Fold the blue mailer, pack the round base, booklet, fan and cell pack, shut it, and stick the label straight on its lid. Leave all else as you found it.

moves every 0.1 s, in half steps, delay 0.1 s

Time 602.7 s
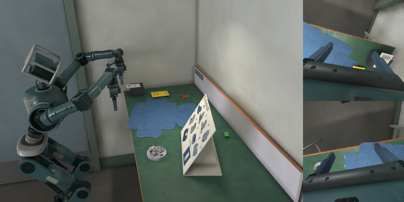C524 R429678648499600501481499598110e401636579 L430677749500600499482500598110e358633768

hold
R500496500 L500496500
R500486500e500486500 L500486500e500486500
R500474500e500472500 L500474500e500472500
R500462500e500462500 L500462500e500462500
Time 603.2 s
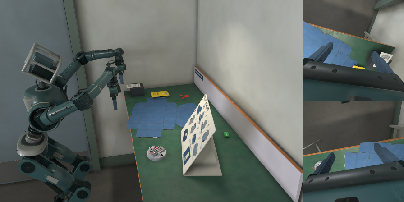C524 R429675648499600501481499598110e401635579 L430675749500600499482501598110e359632768

R500454500e499458501 L500454500e501458499
R500448500e499454501 L500448500e500456497
R500454500e500458500 L500454500e500458500
R500456500e500458500 L500456500e500458500
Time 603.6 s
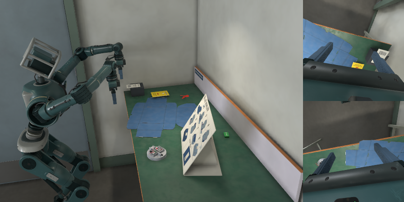C524 R429665648499600501481499598110e401626580 L430664749500600499482501598110e359623767

R500458500e500458500 L500458500e500458500
R500462500e500460500 L500462500e500460500
R500460500e500460500 L500460500e500458500
R500460500e500460500 L500460500e500458500
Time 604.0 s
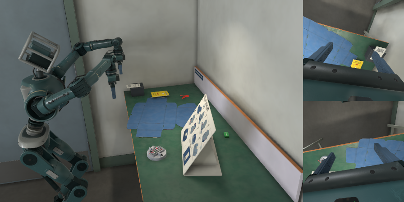C524 R429656648499600501481499598110e401617580 L430656749500600499482501598110e359614767

R500460500e500460500 L500460500e500460500
R500462500e500460500 L500462500e500462500
R500462500e500460500 L500462500e500462500
R500462500e500460500 L500462500e500460500
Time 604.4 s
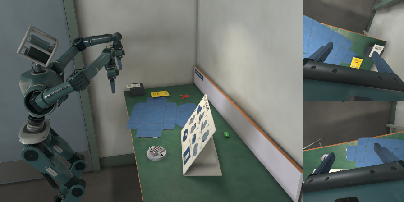C524 R429648648499600501481499598110e401609580 L430647749500600499482500598110e359605767

R500460500e500460500 L500460500e500460500
R500462500e501462499 L500462500e499460501
R500470500e503464497 L500470500e498462504
R500484500e501476499 L500484500e500474503
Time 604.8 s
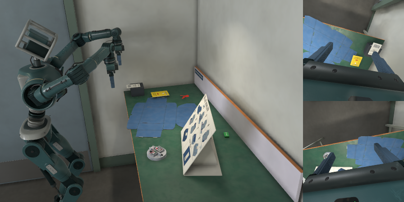C524 R429639648499600501481499598110e401600580 L430639749500600499482501598110e359597767

hold
hold
hold
hold
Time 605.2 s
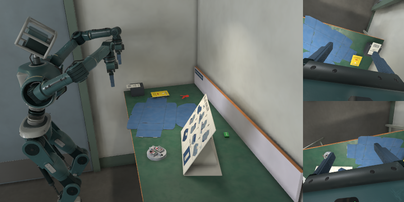C524 R429638648499600501481499598110e401597579 L430638749500600499482500598110e358593768

hold
B503501500
B512504499
B526508497
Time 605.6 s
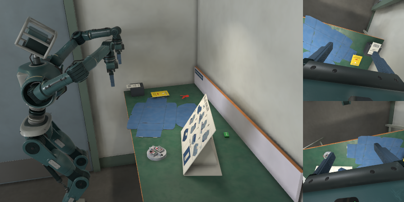C524 R430638648500600501481499598110e402597580 L431637749500600500482500598110e359593768

B540512496
B550515495
B556516495
B558517495
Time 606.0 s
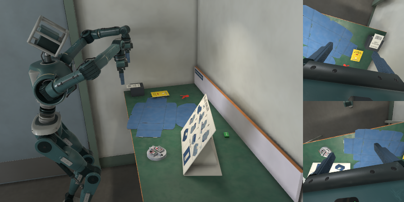C524 R446638656500600501482499598110e415597586 L449638756500600500483500599110e374593775

B554516495
B547514495
B537511496
B524507498
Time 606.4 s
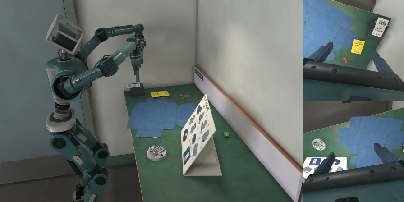C524 R467638664499600501484499599110e435597595 L471638765499600499485501599110e398593785

hold
hold
hold
hold
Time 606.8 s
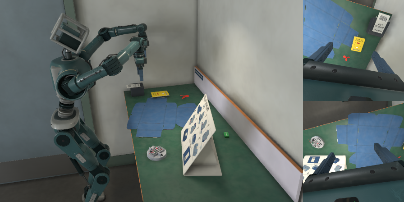C524 R470638666499600501484499599110e441597598 L475637766500600499485500599110e404593787

hold
hold
hold
hold
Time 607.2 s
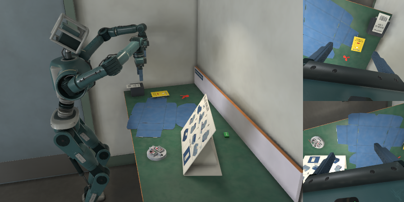C524 R471638666499600501484499599110e441597598 L475637766500600499485500599110e403593787

R500500503
R500502506503500500500
R497504511507502502500
R495506518510502502500
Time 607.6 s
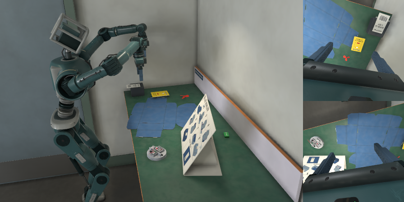C524 R471639666499600502484498599110e441597598 L475638766500600499485501599110e404593787

R497508525511502503500e499498501
R494510531514502503500e499496501
R492508538518504505500
R490508542521506505500e501504499
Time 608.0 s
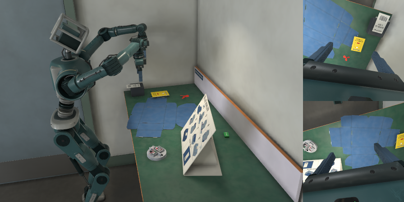C524 R469640672497599512486488598110e441597598 L475637766500600499485501599110e404593787

R489508549525508506500e499500499
R486506555527508508500e500502497
R486504558530510508500e501504499
R487502562532512511500e503506497
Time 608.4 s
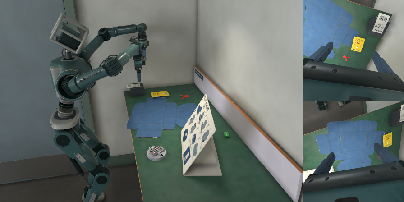C524 R467642683494595530493470595110e441598598 L475637766500600499485501599110e404593787

R486498563535514514500e503506497
R486494566536516515500e501504499
R487488568538520517500e501506499
R490482568539522518500e503508497
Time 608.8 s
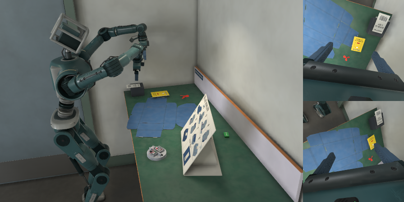C524 R464641697490584554508447584110e442599598 L475638766500600499485500599110e404593787

R495476568542526521500e503508497
R501472565542528524500e503508497
R507470560542532527500e503510497
R514466553543534528500e503510497
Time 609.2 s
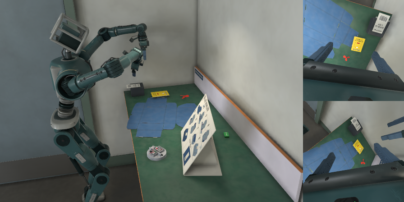C524 R464636711491562578533428561110e442600598 L475637766500600499485500599110e404593787

R523464544545536529500e502508496
R534464536543540531500
R543466525542544532500
R551470515542546532500
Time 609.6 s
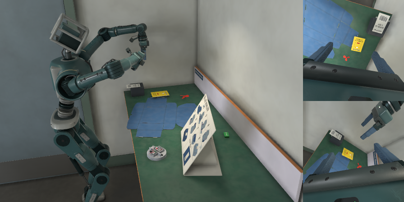C524 R469628720505534594562425524110e443602598 L475637766500600499485500599110e404593787

R561474503540548534500
R570482489539550535500
R574490476539554538500e503508500
R579496464541558543500e504510499
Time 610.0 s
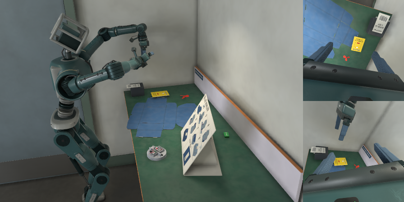C524 R483624720534511593580444478110e444604597 L475637766500600499485500599110e404593787

R585498450549564558500e506508503
R584494443562564574500e504502507
R576496444570560580500e504500513
R564498448574554578500e504498516
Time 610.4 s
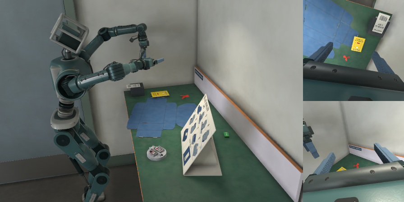C524 R500623709570503571571501430110e445605598 L475638766500600499485500599110e404593787

R548502452576550574500e504496516
R539508451577550570500e504496516
R531516451575550561500e504498516
R522524451572552558500e504498513
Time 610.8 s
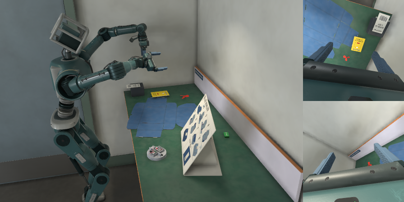C524 R510624698588513545524570433110e445605601 L475637766500600499485500599110e404593787

R517532451574554557500e505502514
R511540451571554554500e505508509
R507554449569558553500e508518509
R504568449569562553500e513532507
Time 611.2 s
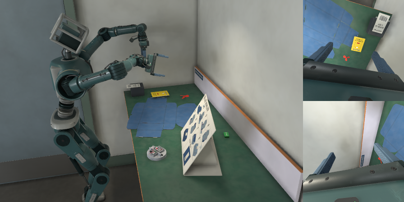C524 R513632688592534521470593481110e446606603 L475638766500600499485500599110e404593787

R501582452567564553500e515548505
R498596452565566554500e516562499
R493602452562566554500e512568492
R484602452555568552500e507566490
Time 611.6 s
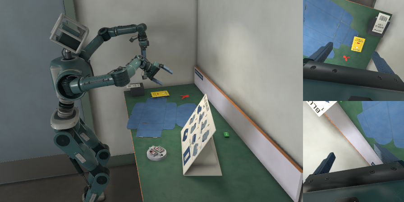C524 R513651677577563503442568545110e449615603 L475637766500600499485501599110e404593787

R479600454548568551500e506568494
R470596460541566549500e503568492
R466588461533562546500e499560493
R464582462527558543500e495556489
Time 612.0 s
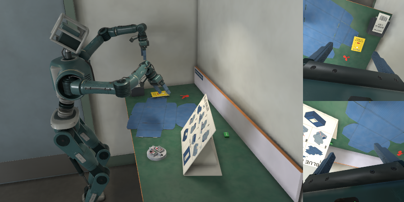C524 R508672668548588498459525588110e450630601 L475637766500600499485501599110e403593787

R465572467520552539500e493550490
R465566469513544534500e492548491
R468556472509536530500e490540490
R472550474508530526500e490536490
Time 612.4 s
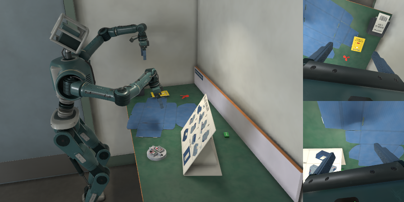C524 R500687661521598498490504599110e449641599 L475637766500600499485501599110e404593787

R477542475505524523500e492534494
R478536480504520518500
R481530483502516514500
R488522487501512510500
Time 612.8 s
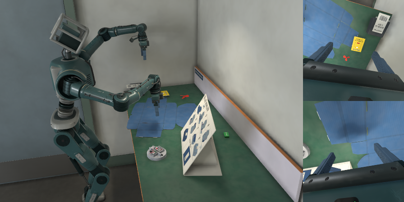C524 R495696656505600500507500600110e447648597 L475637766500600499485501599110e404593787

R492516491500508508500
R494508494
R496504498
R499500501500500500500
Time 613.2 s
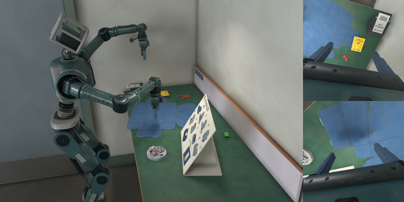C524 R493698655500600500512500599110e446650596 L475637766500600499485501599110e404593787

R500500500
hold
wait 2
R514526486500500500460 L521538496500504494460
R529552472500500500460 L544578491500508489460
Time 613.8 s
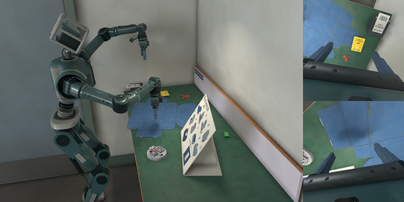C524 R493698655500600500512500599110e446650596 L475637766500600499485500599110e404593787

R538566467500500500460 L555598489500510486460
R536562468500500500460 L554594487500510486460e524536499
R533562468500500500460 L550592489502508484460e526532495
R532558470500500500460 L551592490502508484460e527538494
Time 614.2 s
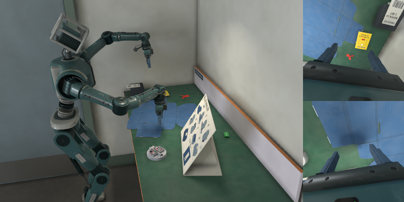C524 R500711648500600500513500599081e445654597 L485656764508600499491502600081e409601788

R520536481500500500460 L553592489499510484460e528542492
R509512495500500500460 L554594490499510484460e530544488
R500500500500500500460 L551592490502510484460
R500498500500500500460 L553592489502510484460
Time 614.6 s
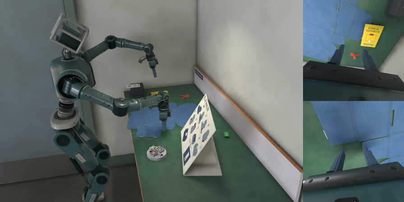C524 R505719644499600500513500599045e445657599 L496676761519598498498502600045e415610785

R501498499499502499464 L554592487500508483464
L553592489499508484500
R500500500500500500500 L553592489500510486500e528560468
L554592490502510484500e528564463
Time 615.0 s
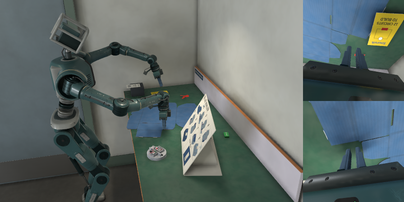C524 R505718644500600500513500599009e445656599 L507696759529596497505502600009e422622781

L553592489500510483500e528568457
L548588490500508486500e521574452
L533552494502504490500
L511518497
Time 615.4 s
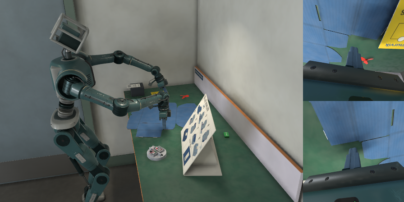C524 R505719644500600500513500599000e445657599 L517715756538592495512501599000e427637771

L503498500
hold
R500504500 L501504501
R503522506 L503526503499502496500
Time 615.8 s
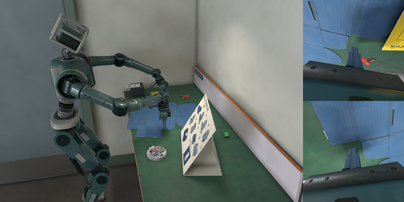C524 R505718644500600500513500599000e445656599 L519718756540591495512500599000e428639770

R505540509 L503548503499502493500
R506540506 L503548503
R503526503 L501530501500500497500
R500512500 L500514500
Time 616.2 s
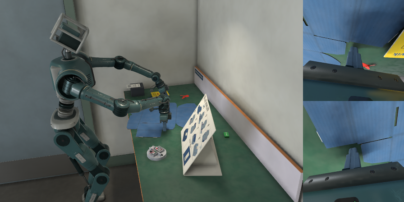C524 R506725645499600500513500599000e445659602 L519725757543590494513500599000e428645768

hold
hold
R490504501 L490506501
R483502502 L480502502
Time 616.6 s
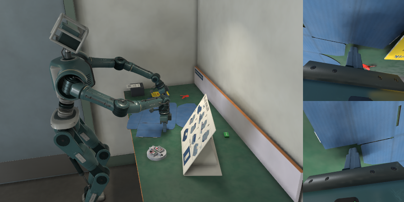C524 R506726645500600500513500599000e445659603 L520726757544590494513500599000e428646768

R484502501500494500500 L465502503500494503500
R493502498500490500500 L453502503500488503500e483460538
R497502497501488501500 L448504503500488500500e481460541
R497502497500486503500 L446506501499488501500e479476539
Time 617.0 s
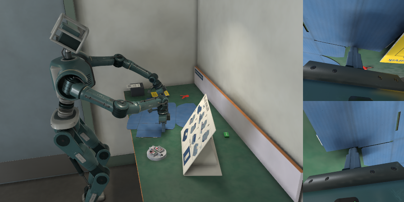C524 R504726646500600500510500600000e444660600 L514726757544590496509500600000e425640775

R499502499499486501500 L446504501499488501500e476486539
R499502499500488500500 L446504501501488501500e472490537
R499502501500488500500 L448504500501486501500e474492533
R499502501500488500500 L446504499499486501500e475500532
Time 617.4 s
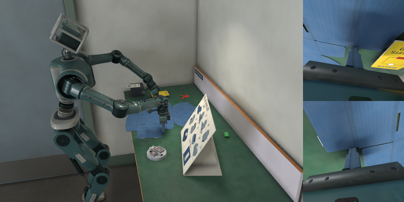C524 R504726645500600500500500600000e444660600 L502726757544590500500500600000e420636783

R499502501499486501500 L445504497500488503500e471508533
R497502503499486501500 L446504499500488503500e472502529
R496502504500486500500 L448504497500486503500
R497502503500488500500 L451506497500488503500
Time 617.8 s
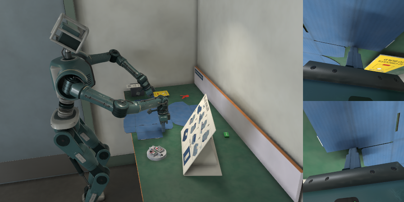C524 R503726645500600500491500600000e444659600 L492726757545589504490500600000e415636790

R499502501 L466506499
R501500501 L487504501500498503500
R515488505 L511494503498498510500
R531476509 L527484505498498518500
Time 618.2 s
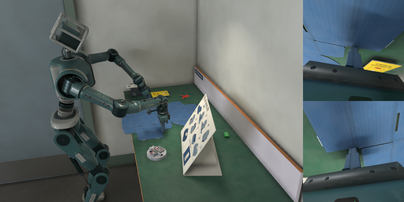C524 R503726646500600500485500599000e444659601 L485726757544590507485500599000e412636793

R536464515 L530478502497500525500
R531462515 L520482498495500530500
R517474509 L513486496495500532500
L510488496493500534500
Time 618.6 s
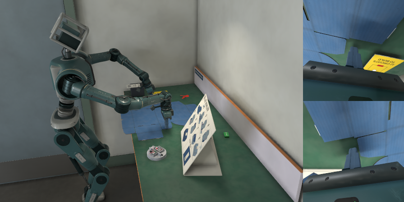C524 R509719648499600500485500599000e447655607 L490722757528596505484500599000e417634787

L510488496495500535500
L510488496495500532500
L506492494497500520500
hold
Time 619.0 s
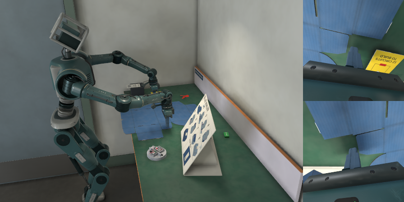C524 R510718649500600500485500599000e448655608 L492720757503600501484500599000e424637777

hold
hold
hold
R503524500 L507524502500502500500
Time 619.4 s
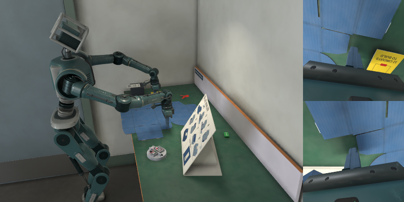C524 R510718649500600500485500599000e448655608 L492720756500600500484500599000e425638776

R504544499 L511546500
R503546500 L509546497
R501528501 L503528497
R499512501 L499512499
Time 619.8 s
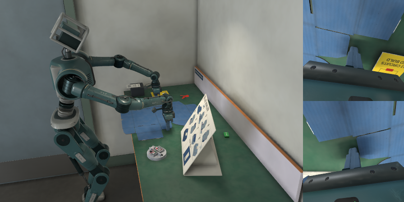C524 R511726649499600500485500599000e447658610 L494727756500600500485500599000e426643772

R499508501
L499510499
Le501496499
hold
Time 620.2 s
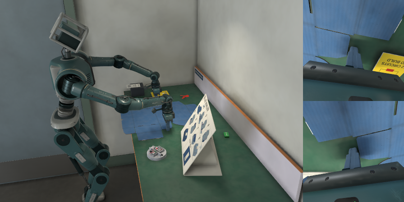C524 R511726649500600500485500599000e447658611 L494727756500600500485500599000e426643771

hold
hold
R497508511 L499508490
R497506520 L502506482
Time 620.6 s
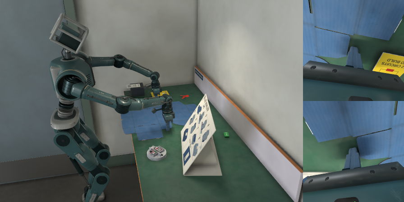C524 R511726649500600500485500599000e447659610 L494727756500600500485500599000e427642771

R497494523 L502494479
R497478517 L500478483
R497458517503500500500 L502458482
R497446525 L502446476
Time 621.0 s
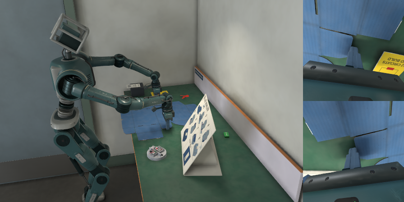C524 R511723650500600499486501599000e448658611 L494724754500600501485499599000e427641771

R495448532 L504450469
R495456532e507478504 L504458469
R500474508e503486494 L500474492
R503494480e499494482 L495494521
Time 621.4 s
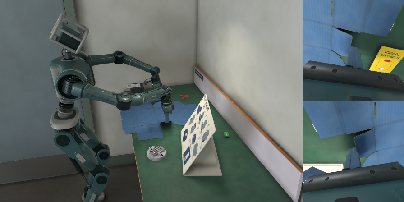C524 R510713655500600499486501599000e449654611 L495714750500600501485499599000e427635772

R505520465 L495520535
R504540472 L496542528
R502554487 L498554513
R499550501 L500550500e507526485
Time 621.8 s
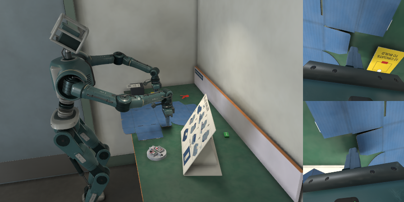C524 R511718649500600500486500599000e448655608 L494720756500600500485500599000e426637774

R498528516 L502530484e506512483
R497506523 L503506477e506500486
R497480525 L506478475
R495462532 L506460469
